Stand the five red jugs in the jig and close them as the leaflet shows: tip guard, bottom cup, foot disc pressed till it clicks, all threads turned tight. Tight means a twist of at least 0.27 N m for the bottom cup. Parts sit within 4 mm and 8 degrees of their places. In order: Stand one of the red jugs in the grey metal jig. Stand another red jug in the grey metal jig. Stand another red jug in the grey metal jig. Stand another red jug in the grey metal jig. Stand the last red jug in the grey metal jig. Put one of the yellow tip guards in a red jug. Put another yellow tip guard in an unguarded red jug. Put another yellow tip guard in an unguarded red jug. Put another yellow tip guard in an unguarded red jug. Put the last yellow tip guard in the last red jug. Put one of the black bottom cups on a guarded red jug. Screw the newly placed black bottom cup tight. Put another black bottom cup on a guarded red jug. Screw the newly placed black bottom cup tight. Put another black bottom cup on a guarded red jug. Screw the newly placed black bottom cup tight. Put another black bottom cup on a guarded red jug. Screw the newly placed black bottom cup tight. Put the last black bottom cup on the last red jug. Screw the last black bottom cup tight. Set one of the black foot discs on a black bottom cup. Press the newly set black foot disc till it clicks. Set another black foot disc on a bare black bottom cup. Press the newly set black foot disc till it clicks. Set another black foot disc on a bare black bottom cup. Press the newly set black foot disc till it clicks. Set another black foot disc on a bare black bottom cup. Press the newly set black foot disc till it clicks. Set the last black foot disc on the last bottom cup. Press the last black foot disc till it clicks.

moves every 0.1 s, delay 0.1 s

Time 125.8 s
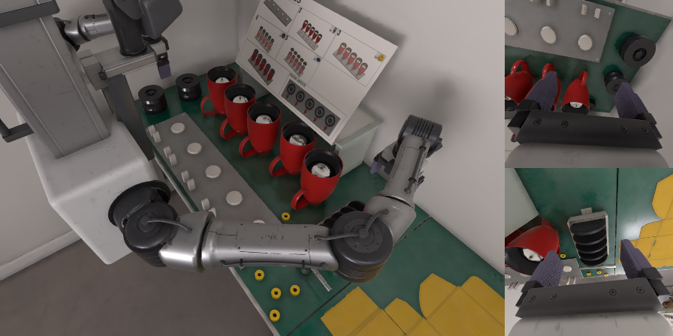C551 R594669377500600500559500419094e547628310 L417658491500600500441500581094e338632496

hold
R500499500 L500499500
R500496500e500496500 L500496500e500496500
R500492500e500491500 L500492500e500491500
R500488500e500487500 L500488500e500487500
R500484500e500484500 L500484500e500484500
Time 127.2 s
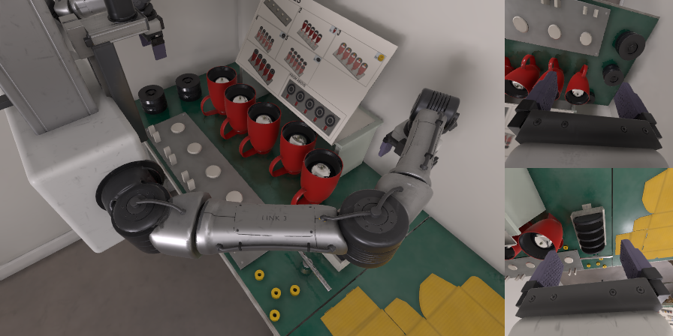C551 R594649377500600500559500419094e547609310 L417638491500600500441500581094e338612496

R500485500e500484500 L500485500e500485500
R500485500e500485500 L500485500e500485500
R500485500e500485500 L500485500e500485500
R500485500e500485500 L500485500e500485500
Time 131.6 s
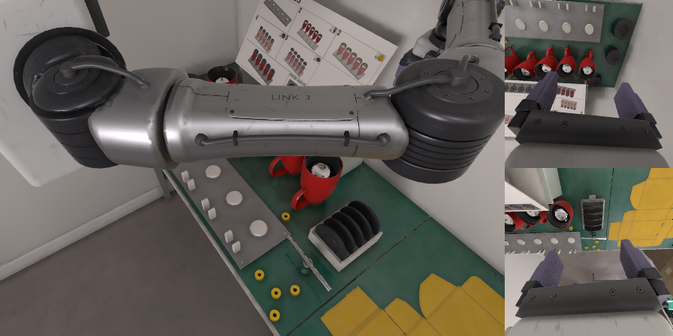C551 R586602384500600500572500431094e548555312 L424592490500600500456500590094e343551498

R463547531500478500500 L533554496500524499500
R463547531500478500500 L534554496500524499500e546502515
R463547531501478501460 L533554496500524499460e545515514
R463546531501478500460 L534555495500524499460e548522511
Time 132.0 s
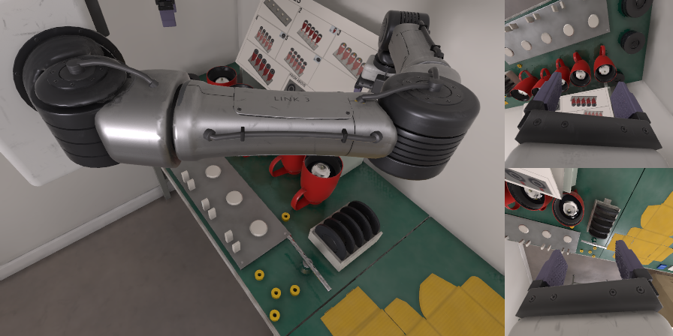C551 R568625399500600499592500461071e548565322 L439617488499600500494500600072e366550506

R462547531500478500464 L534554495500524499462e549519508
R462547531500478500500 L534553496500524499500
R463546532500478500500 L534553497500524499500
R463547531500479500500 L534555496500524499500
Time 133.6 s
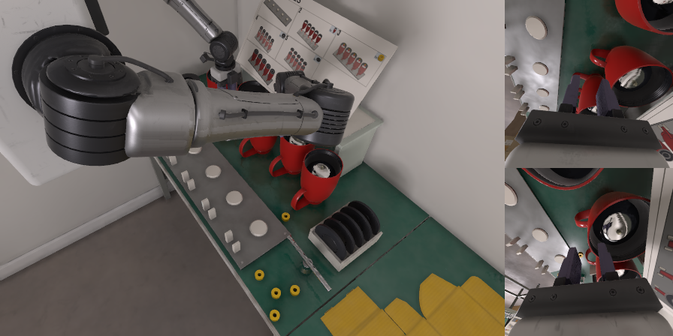C551 R526677433500600500590500543030e531595360 L476677484500600500575500566030e417578501

R501510501 L516502506
R501517501 L526507510500499500500
R501522500 L529513511500498500500
R501521500 L521521507
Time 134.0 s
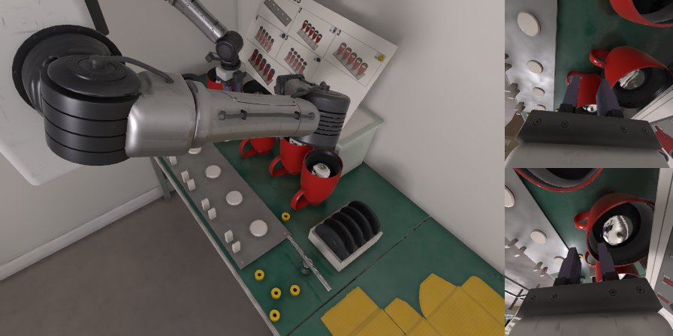C551 R526681434500600500590500543030e530597361 L482678486500600500575500566030e421580499

R500517500 L508526503e513517488
R499512500 L500522500
R500508500500500499470 L498517500500500500471
hold
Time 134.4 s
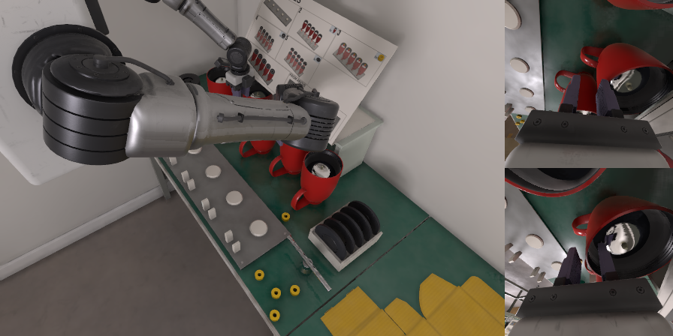C551 R527689434500600500590500543030e526602363 L489685489501600500574499567029e427585494

L495517497
R500500498
hold
hold
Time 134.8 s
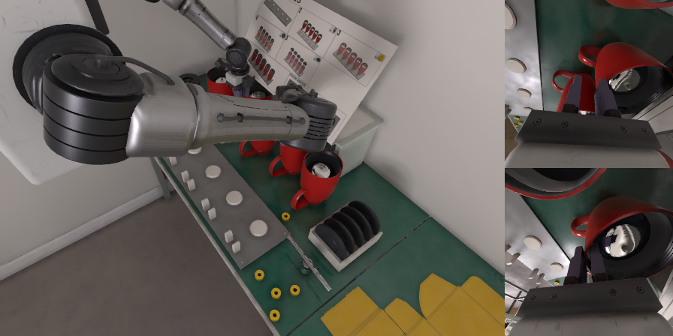C551 R527690434500600500590499543007e526602363 L489685489503600501574497567019e427585495

hold
hold
L490517492
R496497496 L489515492
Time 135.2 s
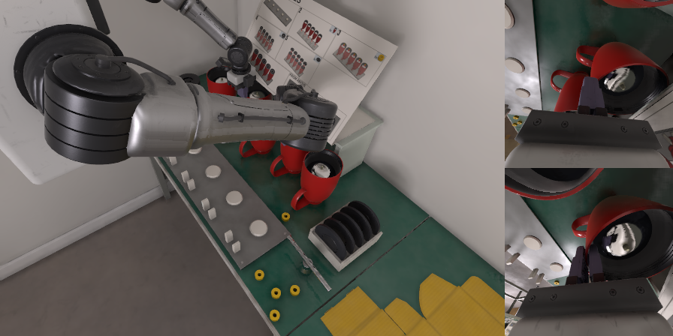C551 R527690434500600500590500543007e526602363 L490685490503600501574497567000e427585494

R493494492500499500500 L484512489
R480492480500498500500e514490485 L470511480499501503500
R467491469500497500500e518489477 L455508472499502502500e474500512
R458488462500496500500e517490474 L447501470499503502500e464500516
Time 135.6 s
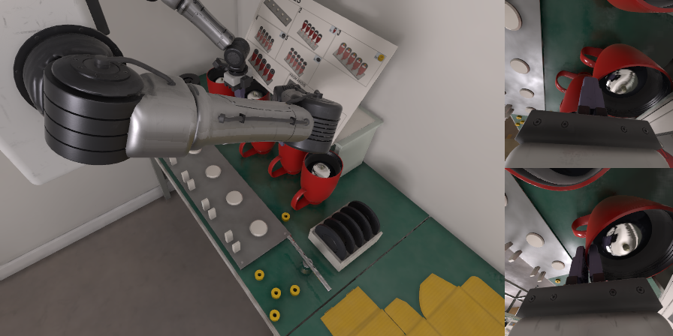C551 R524687431500600500590500544007e529600360 L485685487502600501574498567000e425584496

R455485462500496501500e515492475 L444493469499503502500
R456481464500495501500e512492478 L452482472499503501500
R458478466499495500500e509493482 L455477474499503501500
R455479466500496500500e506495487 L452479472499503501500e463493510
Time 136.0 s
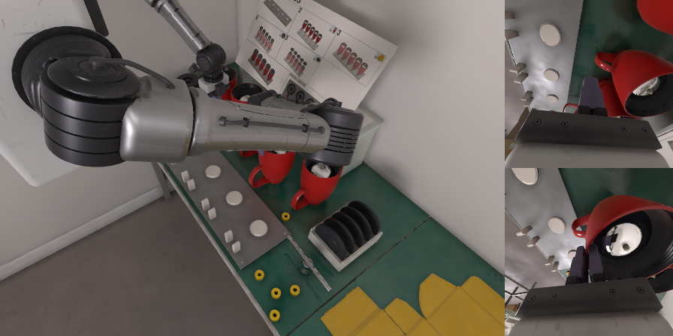C551 R504680414500600500586500551007e536596348 L462680473501600500577499564000e407580504

R452483467500496500500 L449484469500503500500e458504507
R452487469500495500500 L450488468500503500500e461507504
R453492472500495500500 L452492468e467507502
R460501477 L460501473500502500500e479509499
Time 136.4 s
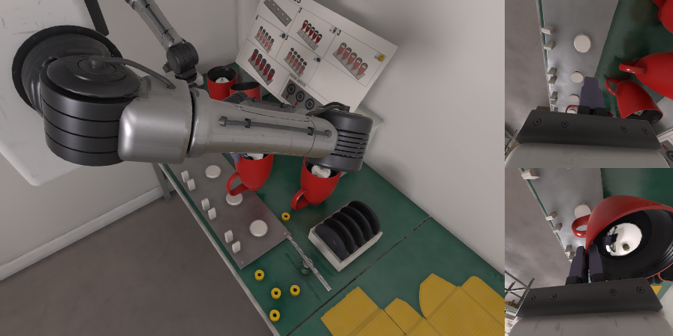C551 R484673400500600500583500556006e536597346 L441674460500600500580500560000e390582506

R470511483499498500500 L469510480500502500500
R484520491500498500500 L483520489
R494525497 L494526496
R500522499 L500523499
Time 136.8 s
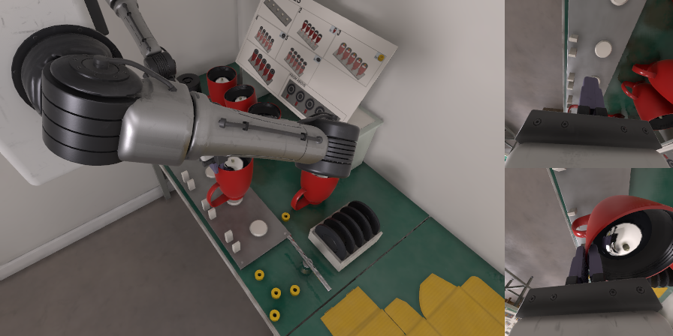C551 R473679394500600501581500559006e532604346 L430679453500600500581500559000e388588504

R501517499 L500517499
R501510500499500499500 L500511500
R501505500 L500507500
hold
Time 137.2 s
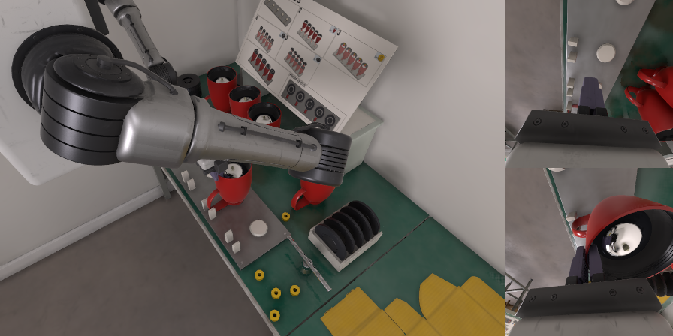C551 R473685394499600500582500558007e531607345 L430686453500600500581500559000e389591503

hold
hold
R500501499500499499522
hold
hold
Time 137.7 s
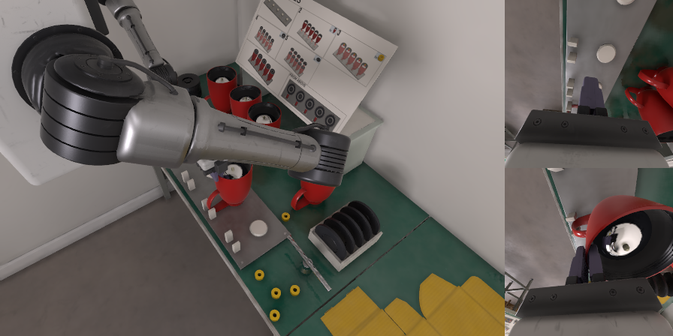C551 R473686394499600501582500558006e531608345 L430686453500600500581500559000e389591503

hold
hold
R500500501
R500497501 L502500501
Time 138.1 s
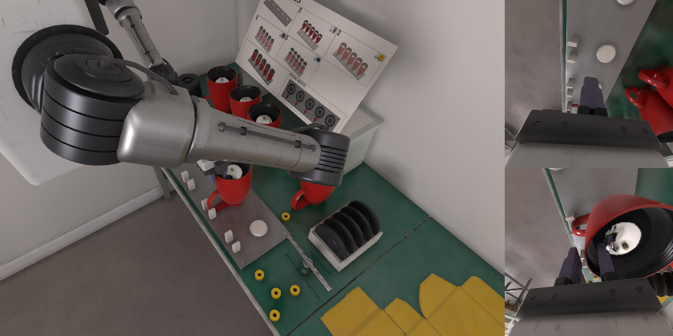C551 R473686393500600500581500558028e531607346 L430686453500600500581500559000e389591503

R500493500 L506499504499500500500
R503485500 L514497508499500500530
R508477500 L522495514499500499500
R520475501 L530494518498500498500e514488503
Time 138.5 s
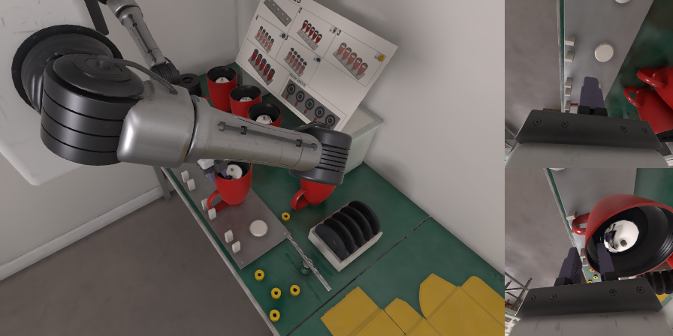C551 R473683394500600500581500558028e532606345 L433686454500600499581500559000e390590503

R535480502 L535493523497500498500
R548487503e518471483 L539492525496500499500
R557496503499499500500 L540491525497500499500
R563502504 L540491526497500498500
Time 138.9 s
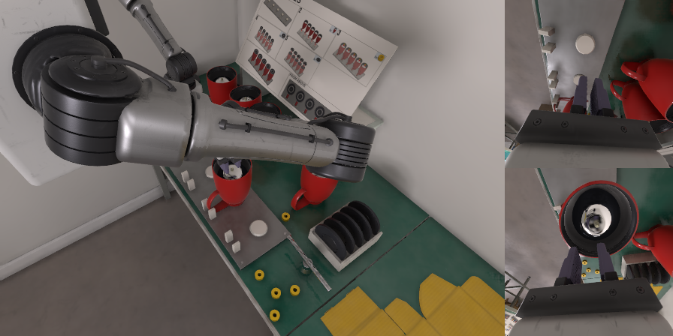C551 R489674395500600500581500559028e540593338 L449682465503600494581501559019e399583504

R564504504 L539492525497500498500
R564504504 L540492526497499498500
R564504504 L540492525497499498500
R562503503 L537492524497500498500e519496496
